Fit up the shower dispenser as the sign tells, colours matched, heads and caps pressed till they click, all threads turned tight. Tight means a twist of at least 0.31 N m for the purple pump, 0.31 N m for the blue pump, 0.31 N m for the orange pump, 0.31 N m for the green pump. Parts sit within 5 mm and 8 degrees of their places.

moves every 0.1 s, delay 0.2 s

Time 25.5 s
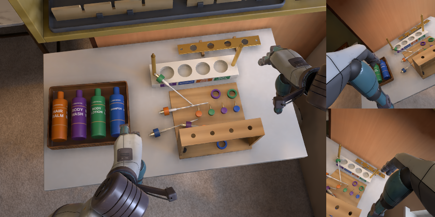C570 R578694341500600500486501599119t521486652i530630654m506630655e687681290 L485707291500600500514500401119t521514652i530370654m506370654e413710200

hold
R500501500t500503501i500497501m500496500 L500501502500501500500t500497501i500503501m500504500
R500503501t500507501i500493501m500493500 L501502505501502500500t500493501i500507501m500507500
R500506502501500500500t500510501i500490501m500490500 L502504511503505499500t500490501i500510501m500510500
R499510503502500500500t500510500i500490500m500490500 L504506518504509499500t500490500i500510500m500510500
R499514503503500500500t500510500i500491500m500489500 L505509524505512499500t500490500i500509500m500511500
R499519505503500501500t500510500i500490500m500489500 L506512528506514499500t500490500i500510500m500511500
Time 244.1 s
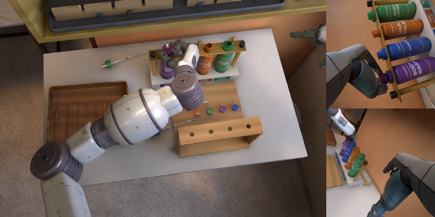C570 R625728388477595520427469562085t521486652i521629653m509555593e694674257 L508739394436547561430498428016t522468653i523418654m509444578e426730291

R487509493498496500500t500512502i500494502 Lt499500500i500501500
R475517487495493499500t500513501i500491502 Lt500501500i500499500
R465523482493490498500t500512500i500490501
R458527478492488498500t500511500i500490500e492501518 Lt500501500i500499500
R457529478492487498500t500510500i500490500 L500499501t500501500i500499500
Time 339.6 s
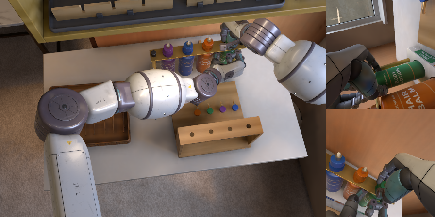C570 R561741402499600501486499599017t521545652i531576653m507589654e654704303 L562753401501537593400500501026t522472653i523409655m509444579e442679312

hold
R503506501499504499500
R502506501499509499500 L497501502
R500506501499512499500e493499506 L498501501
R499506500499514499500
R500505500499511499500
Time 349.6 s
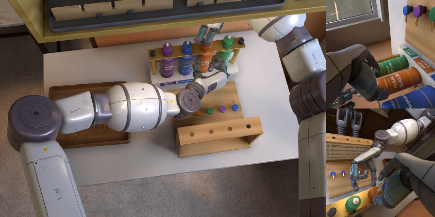C570 R545727402500600500440500420044t521526653i530591655m506591654e606687329 L545754391494537593400500493036t521481654i521403655m509446592e427678307

hold
hold
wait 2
R500499500
L501500500
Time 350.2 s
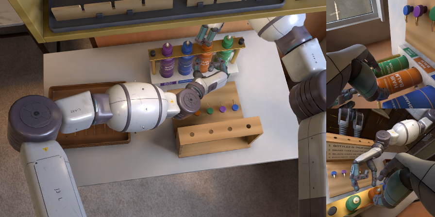C570 R545728402500600500440500420044t521526653i530591655m506591654e605687329 L545754391494537593400500493036t521481654i521403655m509446592e427678307

R500499500
hold
hold
R498506501 L500500503
R497513501 L500499507
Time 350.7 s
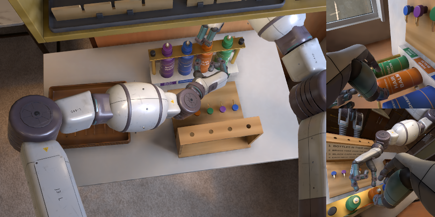C570 R545727402500600500440500420044t521526653i530591655m506591654e605687329 L545754391494537593400500493036t521481654i521403655m509446592e427678307

R496522501 L500500510
R496524501 L500500511
R497521501 L499500510
R499515501 L499500509
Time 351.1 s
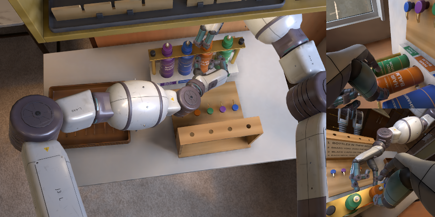C570 R544734402500600500440500420044t521526653i530591655m506591654e604690329 L545754394494537593400500493036t521481654i521403655m509446592e428678307

R500508500
hold
hold
L500500500
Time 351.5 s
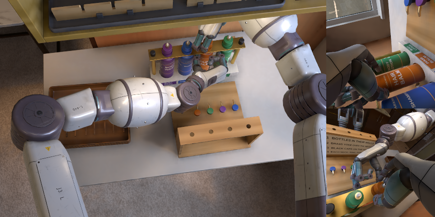C570 R544739402500600500440500420044t521526653i530591655m506591654e603692328 L545754396494537593400500493036t521481654i521403655m509446592e428678307

hold
R501500500t500503500i500496500m500497500
Rt500505500i500494500m500495500
R502500499i500494500 L499500501
Rt500505500i500494500m500495500 L498500503
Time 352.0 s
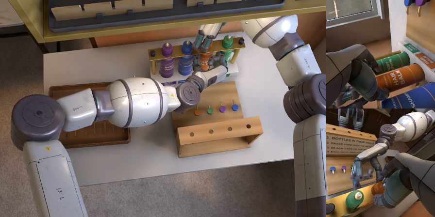C570 R544739402500600500440500420039t521528653i530587655m506588654e604693328 L545754396494537593400500493036t521481654i521403655m509446592e428678307

Rt500504500i500494500m500495500 L496500505
Rt500504500i500494500m500495500 L496500505e499497500
Rt500505500i500494500m500495500e500496501 L495500506
Rt500500499i500499500m500499500 L497500507
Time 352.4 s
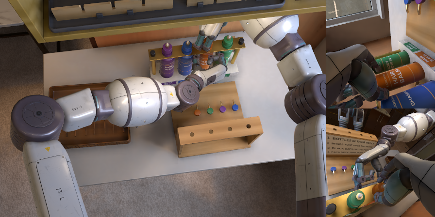C570 R544739402500600500440500420028t521533653i530580655m506582654e604693328 L544754398494537593400500493036t521481654i521403655m509446592e428678307

Rt501513497i500491497m500497499 L498499508
Rt503528491i500482493m500492496 L499501508
Rt504538486i500476490m500489495 L498500507
Rt504536487i499477491 L498500505t499502500
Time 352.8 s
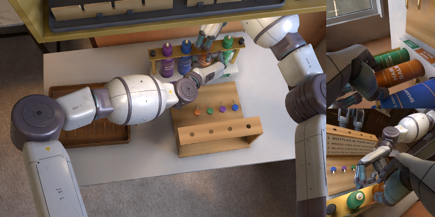C570 R544739402500600500440500420025t521534653i530578655m506581654e604692328 L543753400494537593400500493034t522479653i521403655m509446592e428678307

Rm501488496
Rt504535487 Lt499503500
hold
Lt499499500i500503500
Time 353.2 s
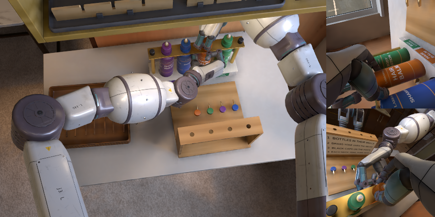C570 R544739402500600500440500420022t521536653i530577654m505580654e604692328 L543754401493537593400500493035t522480653i521403655m509446592e429678307

Lt499495500i500506500
hold
Lt500495500i501506500
Lt500494499i501508499
Lt501480496i503521495m500500497
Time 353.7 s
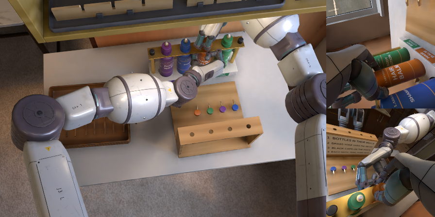C570 R544739402500600500440500420022t521536653i530577654m505580654e605692328 L543753401493537593400500493031t522478654i522407655m509446592e428678307

Lt502466491i505534490m500501496
Lt503463489i506536488m500500496
Lt503462489i506537488m500500496
Li506538488m500500496
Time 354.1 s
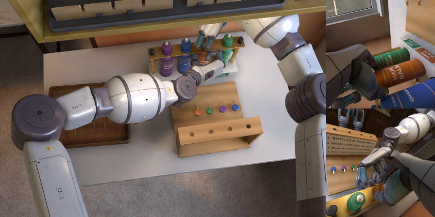C570 R544739402500600500440500420022t521536653i530577654m505580654e605692328 L543753402493537593400500493028t522476653i522410655m509446590e428678307

Lm500500496
Lm500500496
hold
Lm500500496
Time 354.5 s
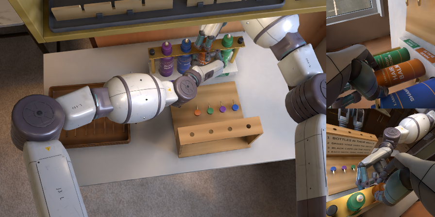C570 R544739402500600500440500420022t521536653i530577654m505580654e605692328 L543754402494537593400500493027t522475653i522410655m509446584e428678307

R500500500500511500500
R500500500500532500500
R502500499500549500500e561519480 Lm500499498
R503500498500556501500
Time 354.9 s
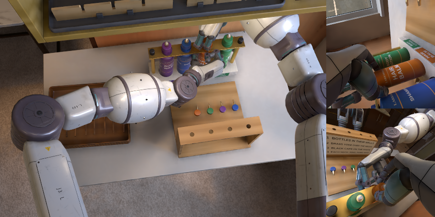C570 R544739402500600500432500426022t521536653i530577654m505580654e610694326 L542753402494537593400500493027t522475653i522410655m509446580e428678307

R502500498500555501500
R500500498501552502500e557510472
R500500499501549502500
R501501499501546502500
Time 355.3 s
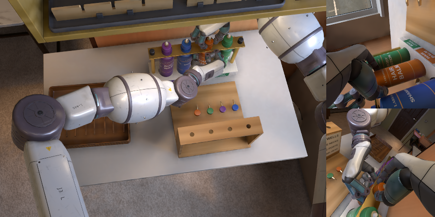C570 R544739401502600499402502483022t521536653i530577654m505580654e629699319 L543754402494537593400500493027t521475653i522410655m509445578e429678307

R501501499501544501500
R501501499501542501500
R501500499501542501500
R501501500501542501500
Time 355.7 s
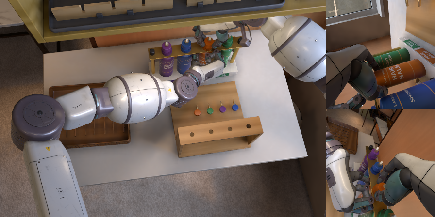C570 R544739401501600499411501545022t521536653i530577654m505581654e644700311 L543754401494537593400500494027t521475653i522409655m509445578e429678307

R501501500501543500500
R500501500500544500500
R500501500500547499500
R500501500500551499500i499476491m501486494
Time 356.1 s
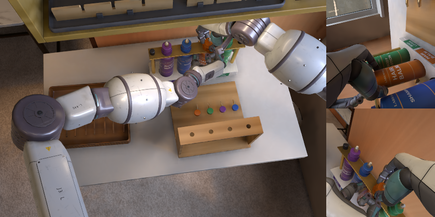C570 R543739401499600500457500590022t521536653i530577654m505581654e646700310 L543754401494537593400500494027t521474653i522409655m509445578e429678307

R500501500500555499500
R500501500500557499500e453505523
R500501499500549498500
R500500498500528498500
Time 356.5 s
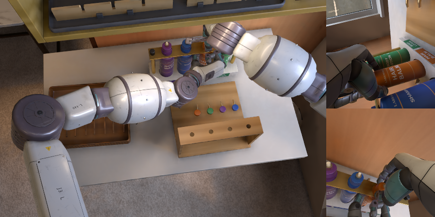C570 R543739401498600499526501596022t521537653i530578655m505581654e632703317 L543754401494537593400500494027t521475653i522409655m509445578e429678307

R500500498500510498500
R502500498500502498500
hold
hold
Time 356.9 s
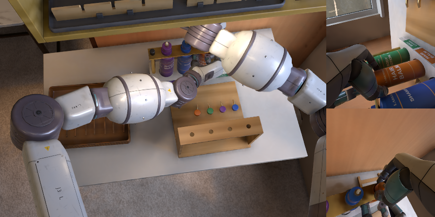C570 R542739402499600500558500582022t522537653i530578655m505581654e625703320 L543754401494537593400500494027t521475653i522409655m509445578e428678307

R500500498
hold
hold
hold
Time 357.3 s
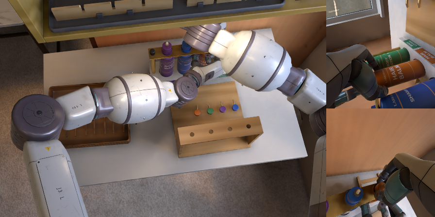C570 R543739402500600500558500582022t522537653i530578655m505581654e625703320 L543754401494537593400500494027t521475653i522409655m509445578e428678307

hold
hold
Rt502533487
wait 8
Lt505463489
Rt500517495i500487496m501493497 L499500502
R501499498t500501500i500499500m500499500 L499500501
Rt500499500i500501500m500501500 L500500500
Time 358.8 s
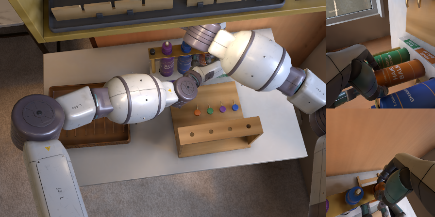C570 R543739402500600500558500582022t522537653i530578655m505581654e625703320 L543754401494537593400500494027t522475653i522409655m509445578e428678307

hold
Rt499499499i499500499m500500499
Rm500500499
R501500499500489500500t499495500i499503500m500504500
R501500499500470500500t499492501i500509500m500508500e530495488
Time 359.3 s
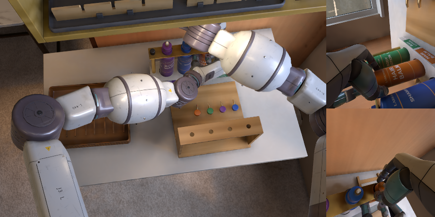C570 R543739401500600500558500582027t522535652i530582655m505584655e625703320 L543753401494537593400500493027t522475653i522409655m509445578e429678308

R503499498500455500500t500492501i500511499m500510500
R504499498500448500500i500507499m500504500 L501500500
R503500499500448500500t500498500i500501500m500499500e540495479
R502500500500450501500e533490483
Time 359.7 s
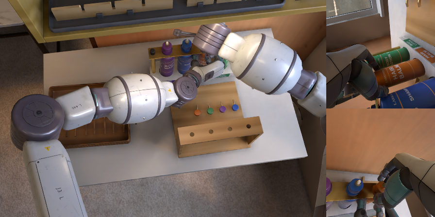C570 R543739401501600500518500598044t522527653i530591654m505593654e638702314 L543753401494537593400500493027t523475653i522409655m509445578e429678307

R502500501500453501500e525487488
R502500500499456501500i500499500
R502500500499458502500
R502500501499459502500
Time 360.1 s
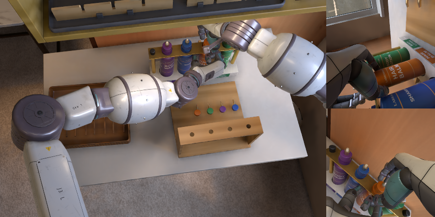C570 R543739401502600500452501588044t522526653i530591655m505590654e648697310 L543754401494537593400500493027t523475653i522409655m509445578e429678307

R502501502500459501500
R501501502500459501500
R501501501499457500500
R501500501499455500500e467500519 Lt502463489
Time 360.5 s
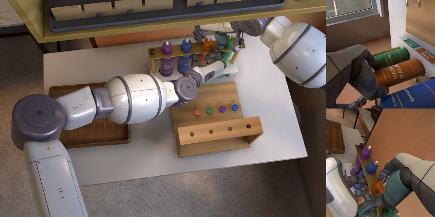C570 R544739401501600500416500554044t522526653i530590655m505590654e647698310 L543753401494537593400500493027t523475653i522410655m509445578e429678307

R500500502499452500500
R500501502499451500500
R499501501499464500500
hold
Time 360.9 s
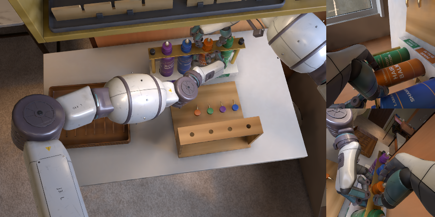C570 R545739401500600501401500487044t522526653i530590655m505590654e630699319 L543754401494537593400500493027t523475653i522409655m509445578e429678307

R500499499500496499500
hold
hold
R499501501t500502500i500497500m500497500
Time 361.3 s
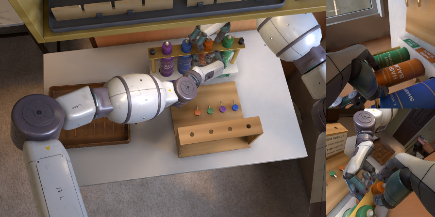C570 R544739401499600501407500464044t522526653i530590655m505590654e625698321 L543754401494537593400500493027t523475653i522409655m509445578e428678307

Rt500504500i500495500m500495500
Rt500504500i500495500m500495500
Rt500504500i500495500m500495500
Rt500503500i500495500m500495500
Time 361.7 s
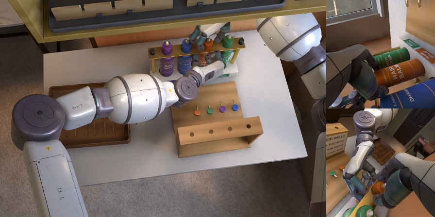C570 R544739402500600500407500464039t522528653i530588655m505588654e624698322 L543754401494537593400500493027t523475653i522409655m509445578e429678307

Rt500503500i500495500m500495500
Rt500504500i500499500m500495500
R500500500500503500500m500495500
R500501499500520500500t500505499i500494499m501498499e523501490
